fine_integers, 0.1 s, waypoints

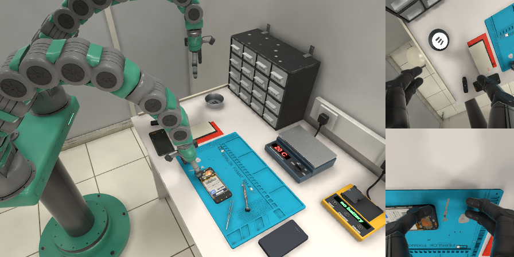R 688 -139 14, 14 6 -99, -44 90 -1, 57, tips 0 -38 134, 12 36 138, -12 35 137. L 737 234 242, 2 -1 -100, -14 -99 1, 104, tips 0 61 146, 12 -60 147, -12 -60 147. Camera 693 -786 819, 1 73 -68, 100 -5 -4
68826,-13945,1440,-6831,29147,394,5686,0,-3849,13416,1152,3620,13811,-1152,3473,13668,73737,23427,24199,31259,-2208,329,10406,0,6137,14589,1151,-5980,14688,-1152,-5980,14688

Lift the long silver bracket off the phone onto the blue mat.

68803,-14069,1527,-7040,29165,444,9250,0,-6821,14392,1152,4836,14608,-1151,4823,14637,73947,20378,23377,31135,-3134,506,9421,0,5746,14581,1151,-5160,14689,-1152,-5160,14689
